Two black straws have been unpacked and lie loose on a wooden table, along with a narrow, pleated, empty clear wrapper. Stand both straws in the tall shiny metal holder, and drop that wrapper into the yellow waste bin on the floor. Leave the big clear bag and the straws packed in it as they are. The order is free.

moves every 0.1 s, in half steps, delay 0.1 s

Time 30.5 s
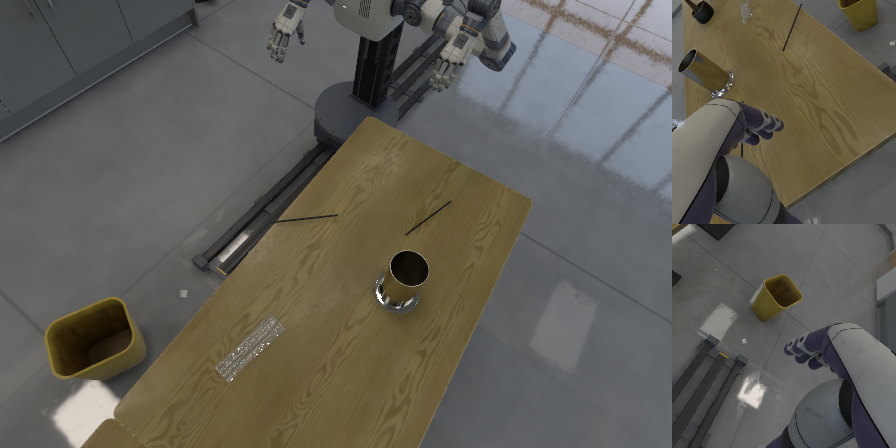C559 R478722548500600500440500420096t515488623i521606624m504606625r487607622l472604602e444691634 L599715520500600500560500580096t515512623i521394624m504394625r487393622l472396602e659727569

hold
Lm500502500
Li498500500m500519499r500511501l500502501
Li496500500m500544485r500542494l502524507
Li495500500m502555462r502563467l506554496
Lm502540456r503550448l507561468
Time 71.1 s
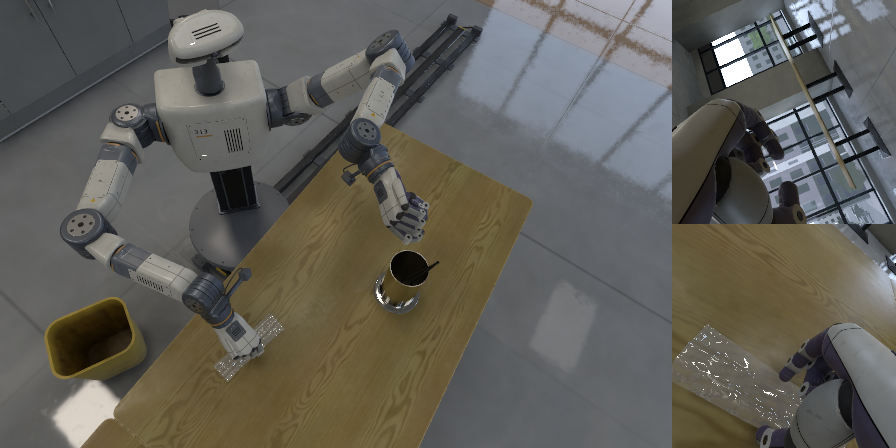C559 R463770320500600499574500432029t515515625i515575626m506544575r490540566l479539560e369724371 L558676357591531474528501596011t517472606i518434608m507457574r490459566l479461559e544665471

Rt500505500i500494500
Rt500505500i500494500
Rt500505500i500494500
Rt500505500i500493500
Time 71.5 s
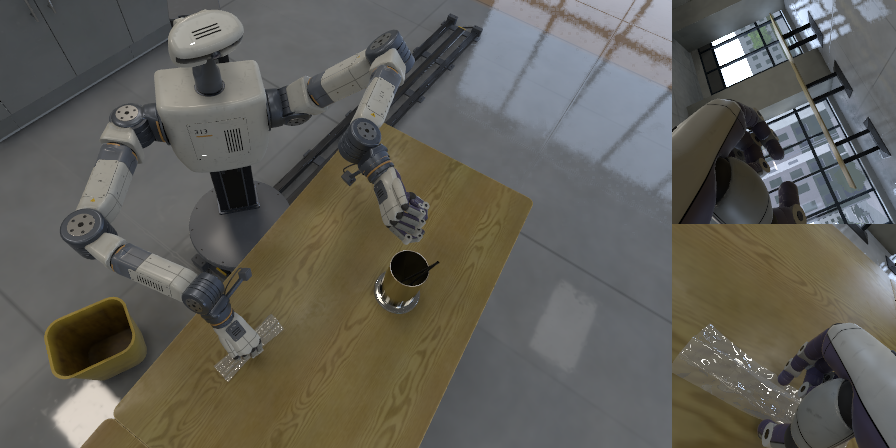C559 R463770320500600499574500432021t515520625i515570626m506544575r490540566l479539560e369724371 L558676357591531474528501596011t517472606i518434608m507457574r490459566l479461559e544665471

Rt500505500i500493500
Rt500506499i501492499
Rt500506499i501491499
Rt500505500
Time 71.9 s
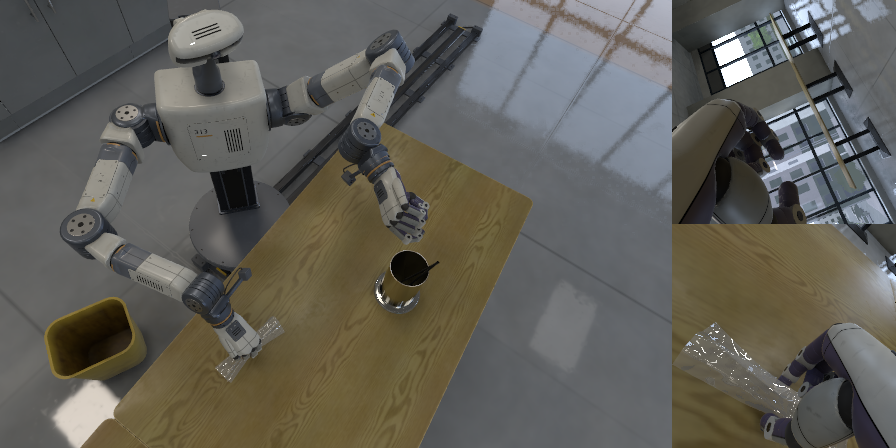C559 R463770320500600499574500432012t515526625i515563626m506544575r490540566l479539560e369724371 L558676357591531474528501596011t517472606i518434608m507457574r490459566l479461559e544665471

Ri500494500
Rt500503500i501495500
Rt500505500i501494500
Rt500505500i501493499
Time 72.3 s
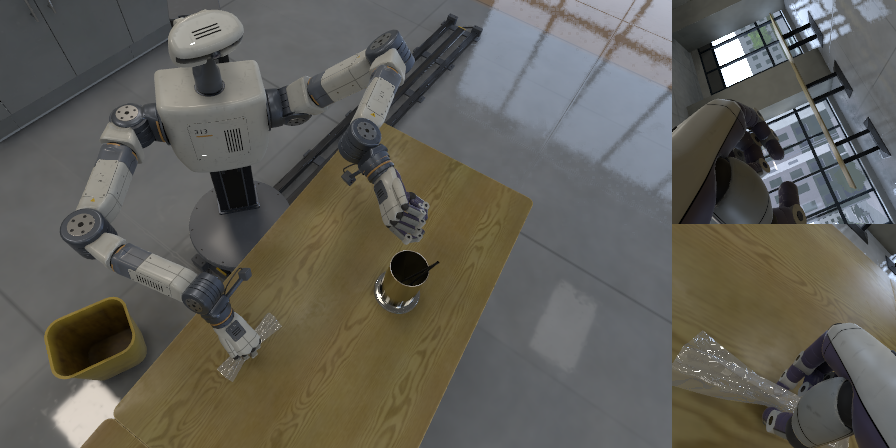C559 R463770320500600499574500432004t516531625i516557626m506544575r490540566l479539560e369724371 L558676357591531474528501596011t517472606i518434608m507457574r490459566l479461559e544665471

Rt500505500i501493498
Rt500505500i501493498
Rt499505500
Rt499506500
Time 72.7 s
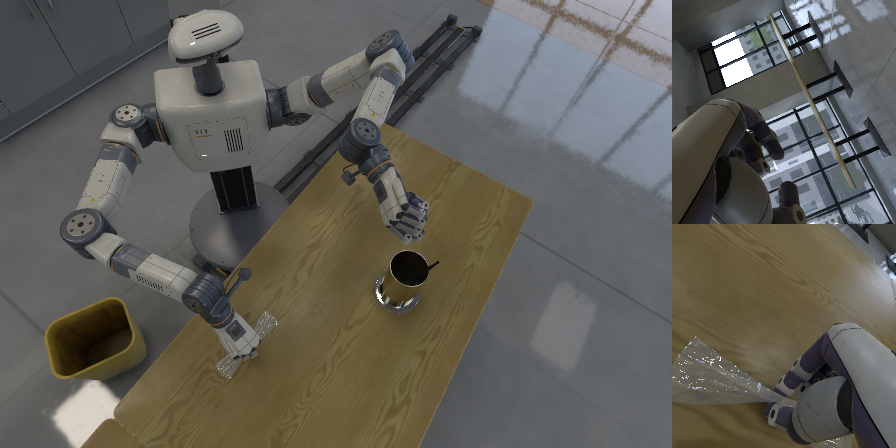C559 R463770320500600500574500432000t515536625i517550625m506544575r490540566l479539560e369724371 L558676357591531474528501596011t517472606i518434608m507457574r490459566l479461559e544665471

Rt500508499
Rt500509499
Rt500512496i501492497m500500499r500500499l500500499
Rt502520493i503484494m500500497r500500497l500500497
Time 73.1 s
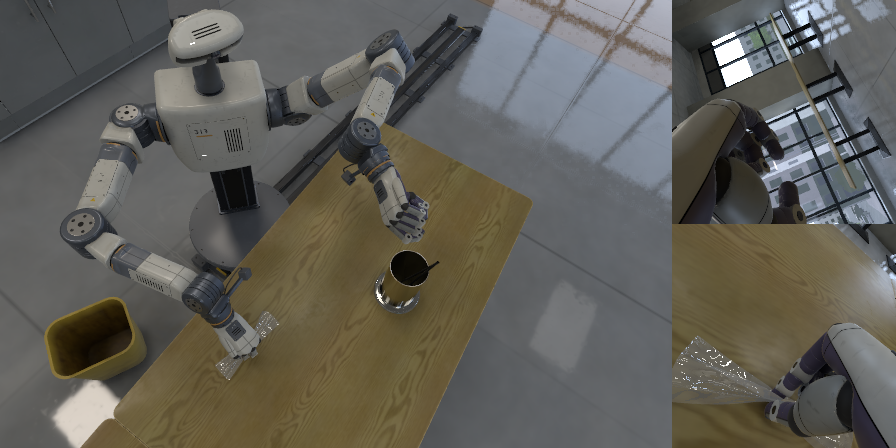C559 R463770320500600500574500432000t515537626i517551626m506544575r490540566l479539560e369724371 L558676357591531473528501596011t517472606i518434608m507457574r490459566l479461559e544665471

Rt503526489i505476489
Rm500500497r500500497l501500497
Rt503527489m500500497r500500497l501501498
Rm500500497l501501498
